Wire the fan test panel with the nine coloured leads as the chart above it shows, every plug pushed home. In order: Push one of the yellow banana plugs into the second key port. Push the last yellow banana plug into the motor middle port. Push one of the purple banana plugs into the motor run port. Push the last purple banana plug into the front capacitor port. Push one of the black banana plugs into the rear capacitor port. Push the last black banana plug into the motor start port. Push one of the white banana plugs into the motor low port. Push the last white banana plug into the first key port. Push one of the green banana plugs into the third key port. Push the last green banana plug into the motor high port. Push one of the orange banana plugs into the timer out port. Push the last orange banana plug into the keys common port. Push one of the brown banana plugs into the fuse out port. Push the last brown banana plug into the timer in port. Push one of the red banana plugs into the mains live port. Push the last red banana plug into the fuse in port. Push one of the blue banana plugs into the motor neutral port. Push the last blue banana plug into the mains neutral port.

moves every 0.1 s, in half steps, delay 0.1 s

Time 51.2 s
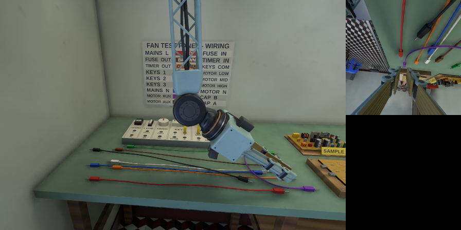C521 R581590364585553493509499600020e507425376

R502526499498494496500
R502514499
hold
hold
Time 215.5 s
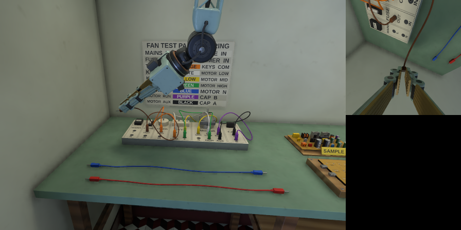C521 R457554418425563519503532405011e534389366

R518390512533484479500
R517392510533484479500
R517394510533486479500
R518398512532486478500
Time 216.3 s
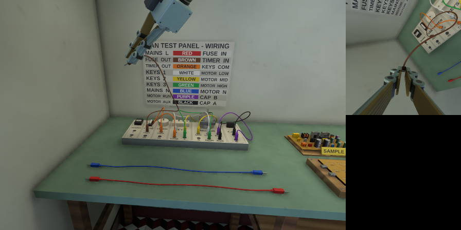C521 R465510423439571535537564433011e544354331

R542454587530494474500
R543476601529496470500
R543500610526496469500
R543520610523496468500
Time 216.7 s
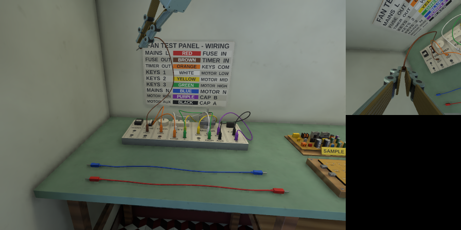C521 R473500439450573546553568449011e547351327

R540540603521496467500
R534560594517496464500
R526582580514494461500
R521592565509492461500
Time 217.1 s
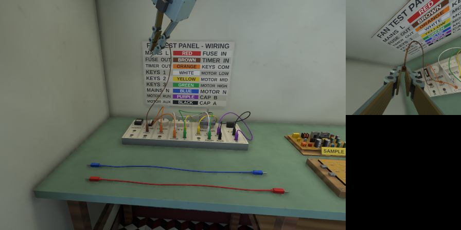C521 R481509459465577554570560461011e543359338

R517596556508492464500
R516606541504490463500
R509602520502488464500
R506604484499486463500
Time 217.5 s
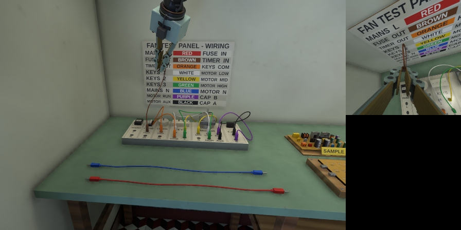C521 R486530469481581555586541470011e535373351

R505592437496482460500
R493564418498480464500
R496556390494480466500
R494550385493480468500
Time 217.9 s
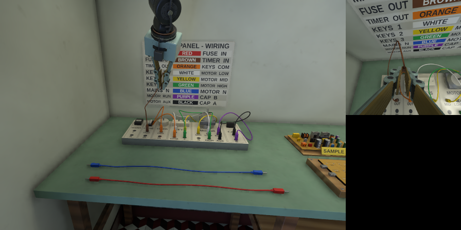C521 R486547461495584554597518482011e524381354

R495550382492486477500
R495550382492494486500
R497554386
R497562392494500496500
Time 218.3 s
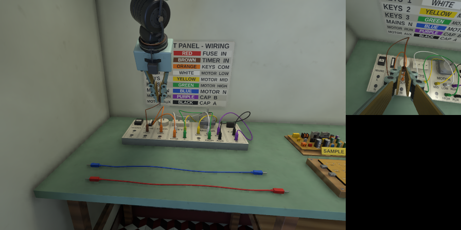C521 R485556438503585552600502492011e514380347

R498582418
R500598450
R501594478
R500574496
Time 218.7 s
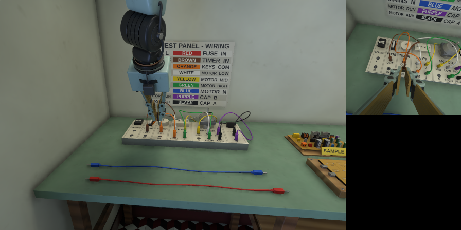C521 R484571422504586551600499492011e505387347

R501548513
R503534527
R505514531
R502502530
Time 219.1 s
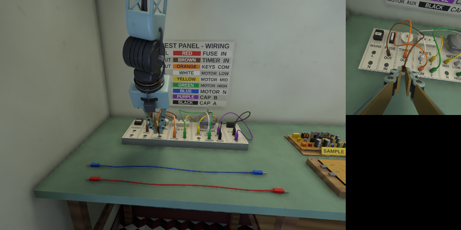C521 R485583424505587550600499492011e502397354

R500498520
R501498508
hold
hold
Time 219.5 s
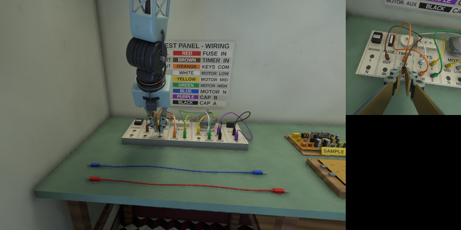C521 R485583428504587549600500492011e503398356

hold
R500504500
R498508501
R499512503
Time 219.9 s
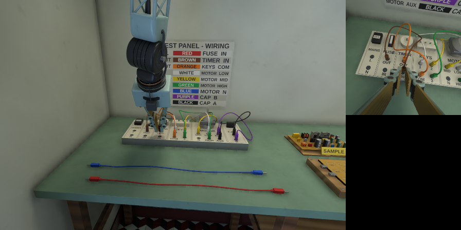C521 R485583428504587550600500492011e503398356

R500514500
R500516500
R500518500
R500518500
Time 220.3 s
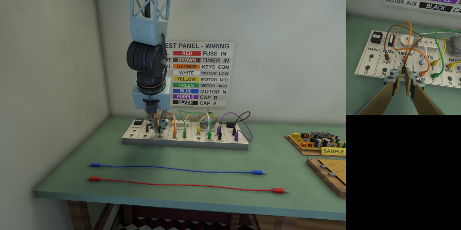C521 R485585428504586551600500492011e502400357

hold
hold
R502506499
R502494499
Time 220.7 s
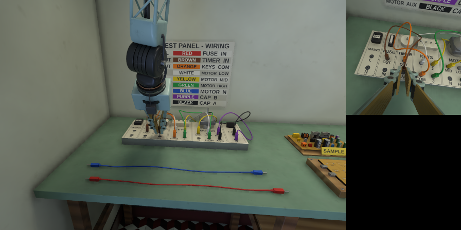C521 R485585428504586551600500492011e502400357

R501488497
R500484500
R500490500
hold
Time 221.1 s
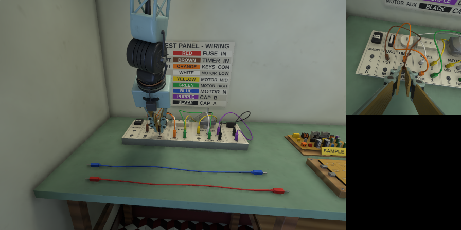C521 R485583428504587550600500492011e503398356

hold
hold
R500506500
R499512498
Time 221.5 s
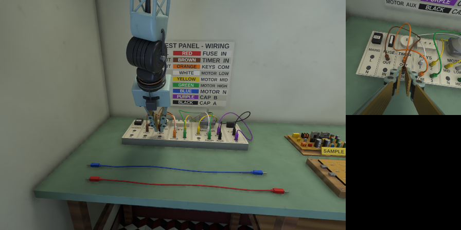C521 R485583428504587550600500492011e503397356

R500516500
R500514500
R500514500
R500516500
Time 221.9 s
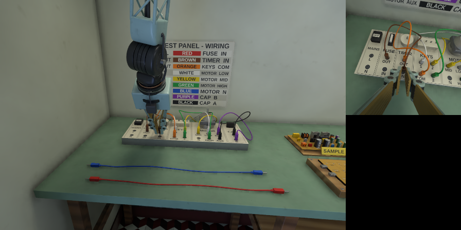C521 R485585428504587550600500492011e502399357

hold
R500506500
hold
hold
R501510502
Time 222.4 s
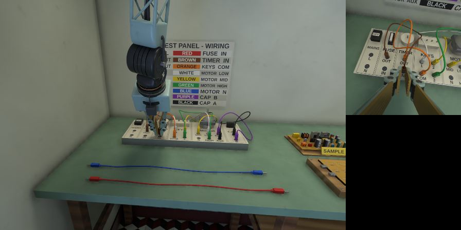C521 R485587428504587550600500492011e502401357

R501516502
R502522504
R502524504
R501528506
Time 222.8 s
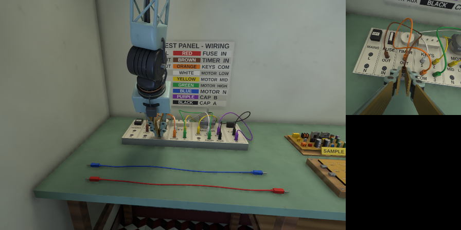C521 R485588428504586551600500492011e501402358

R501528506
hold
hold
hold
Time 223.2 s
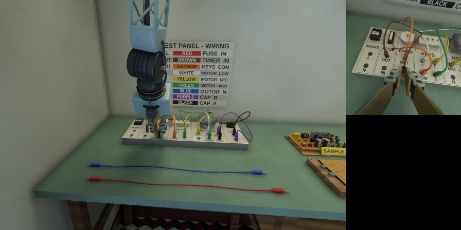C521 R485589428504586551600500492011e501403358

hold
R501514506
R502508504
R502502504
R501500502
R501498502
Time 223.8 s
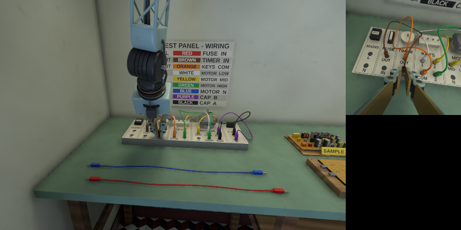C521 R485589428504586550600500492011e501403358

hold
hold
R501498502500500500510
R501498502500500500509
hold
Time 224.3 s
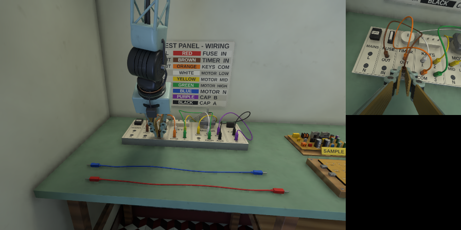C521 R485589428504587550600500492011e501402358

R500500500
R499492494
R498478486
R497452473
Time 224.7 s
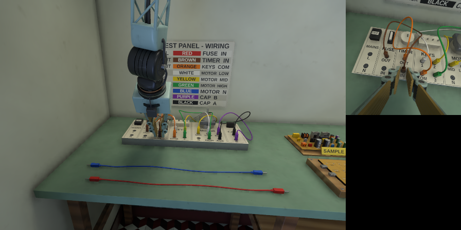C521 R485588428504587550600500492020e502402358

R497426458498498501500
R498408444493488503500
R501404436486478508500
R522422434480472509500
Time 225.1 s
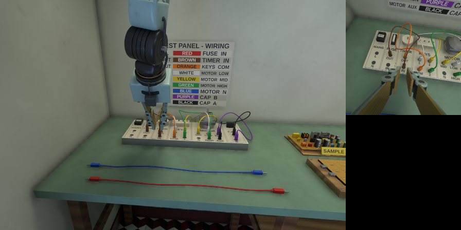C521 R484574420501587549600501496020e505388349

R550452428472470506500
R567480432468474503500
R566502446470478500500
R561512454473480498500
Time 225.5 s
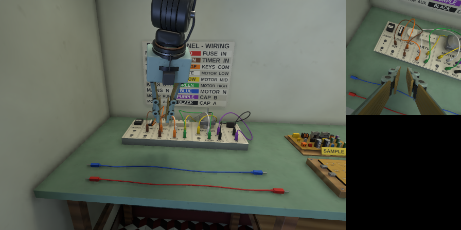C521 R492562406489593534599506515020e522372343

R560518457474480496500
R563520453473480494500
R566520452472478490500
R569522453472474486500
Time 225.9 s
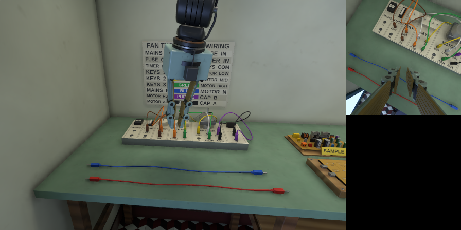C521 R504564397488598516596507528020e532371347

R570520455471472484500
R566518456472472481500
R562516458473472479500
R557514460476472475500
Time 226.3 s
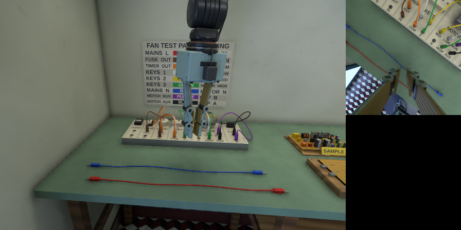C521 R518568388496600497589505545020e537373352

R556512463478472475500
R554514464480472474500
R553514466482470473500
R549512468481470471500
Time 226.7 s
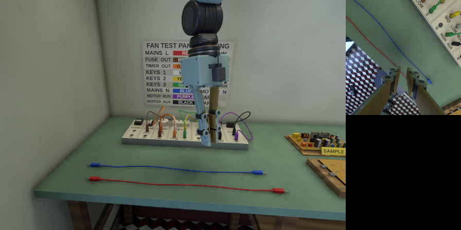C521 R529570380513598483579500561020e535377356

R547510469483472470500
R546512469483472470500
R546512469485470470500
R544514470485470470500
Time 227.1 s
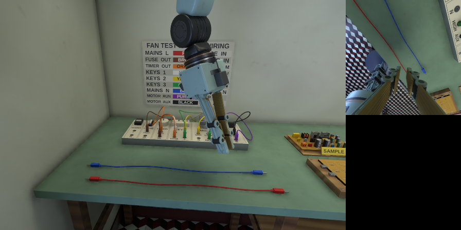C521 R539572374534591476565495576020e527384359

R543516473485472470500
R539520474485472470500
R538524477485472470500
R534530479485470470500
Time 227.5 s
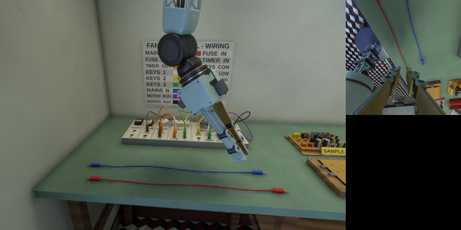C521 R548575368555580476547493588020e516394361

R531536482485470470500
R524540485487470469500
R519544488487470471500
R514550492488468472500
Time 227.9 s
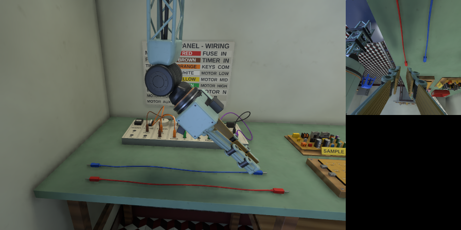C521 R555582364574565482527496596020e502411365

R509552496490472476500
R506548498496482485500
R504536500499490494500
R502518499
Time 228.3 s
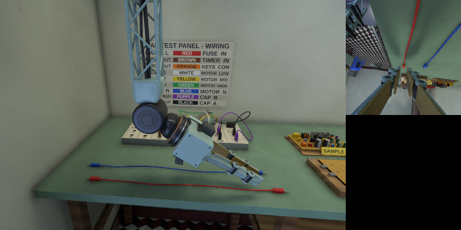C521 R557592363586550492510500600020e488431366

hold
hold
hold
R517500499
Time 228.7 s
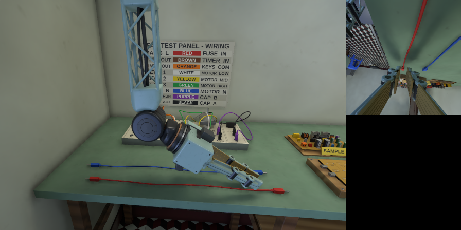C521 R557594363586550494508499600020e486434366

R536500498
R555500496
R563502495
R560510494
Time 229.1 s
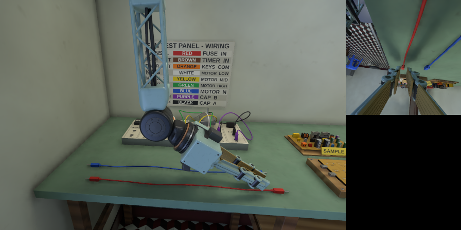C521 R563594363586550493508499600020e490434369

R548520495499498498500
R527522497
R511520500
R500514500
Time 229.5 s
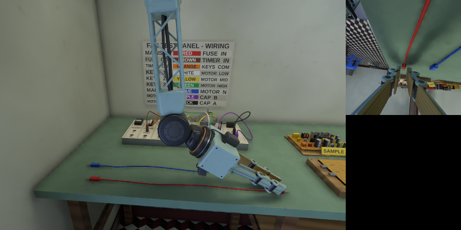C521 R574598362587550494507500600020e495438374

R498508501
R498504501
hold
R500502500501500502490
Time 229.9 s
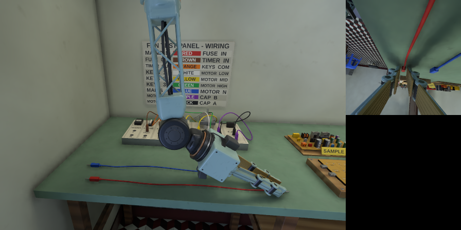C521 R574599362587549494507500600020e495440375

R500502500501500502490
R500502500501500502491
R499502503500500500494
R499502503500500500494
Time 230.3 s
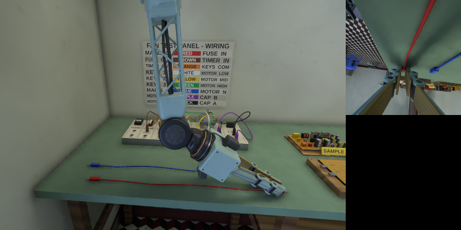C521 R574599362587550494507500600012e495440375

R500502500500500500494
R500502500
hold
hold
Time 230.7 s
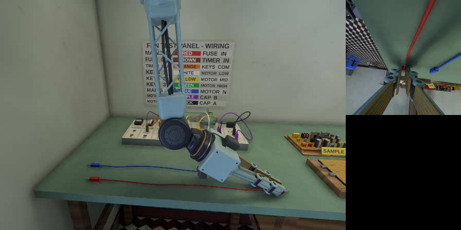C521 R574599362587550494507500600011e495440375

R498484501
R496466502501502502500
R489446500504512509500
R482436499508524518500
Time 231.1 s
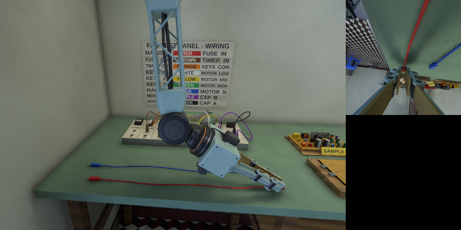C521 R573595362586551494508499600011e495436374

R474434500509532522500
R468438503509532527500
R463444505509532527500
R459446507511532526500
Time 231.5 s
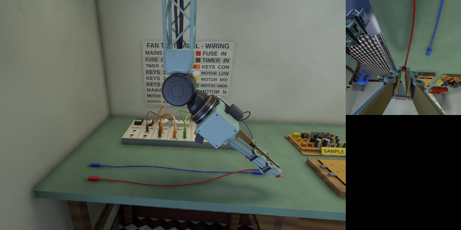C521 R567582362574565483527495596011e508412369

R455454513511530526500
R453460518512528528500
R451468523513528529500
R447474529513528529500
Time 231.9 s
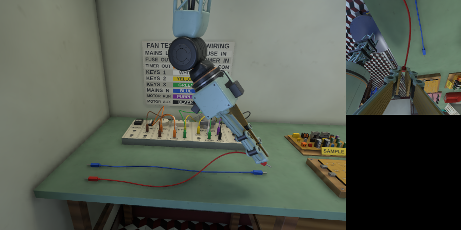C521 R558572365557579476547493588011e521393363

R444482533513528529500
R443486535513528529500
R442490538513528531500
R441492541513528531500
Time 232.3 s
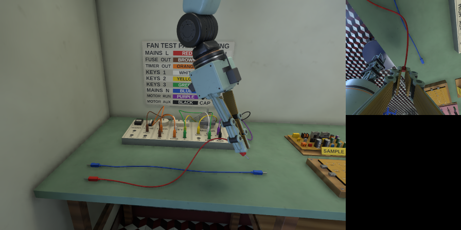C521 R547569371536590475564496577011e531382358

R438492544513528531500
R437494547515528530500
R434494548517528530500
R430492550519528529500
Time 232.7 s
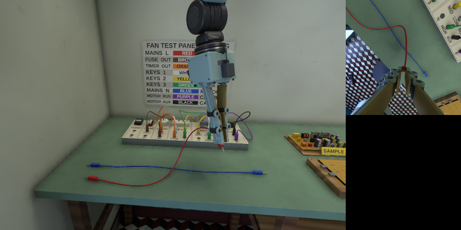C521 R534567380514597479577503563011e538376356

R427492553523528527500
R424492557524528526500
R421490558526526524500
R419488559525524522500
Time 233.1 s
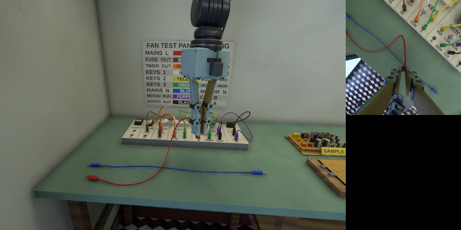C521 R519566390495600493587508548011e540373353

R418490562527524517500
R414490563528524514500
R417490560526522510500
R422488557525518507500
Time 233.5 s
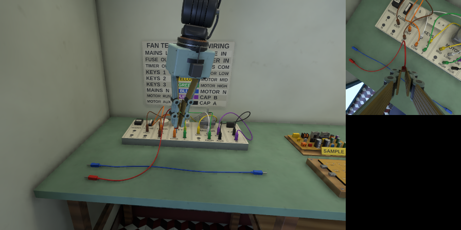C521 R502564402485598512593510534011e535372350

R424486557524516505500
R429486552521516504500
R435486547518514501500
R439484546517512499500
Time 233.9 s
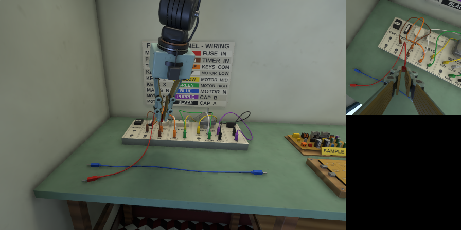C521 R488563412485595528597508525011e526374348

R431484552517514499500
R419486559518518497500
R412492564520522496500
R398490577523524497500
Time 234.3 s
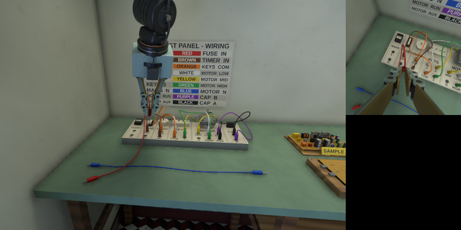C521 R475561422489591539599506515011e516377345

R406514571518524497500
R424544567513524494500
R445572559509522496500
R469590544507514497500
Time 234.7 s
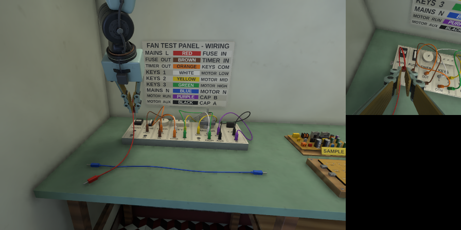C521 R457566436501588548600501497011e500390346

R488586529506506499500
R499564518
R501542508
R503520501
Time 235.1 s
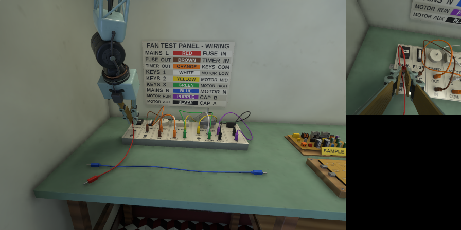C521 R455581441504586550600499492011e491406353

hold
hold
hold
hold
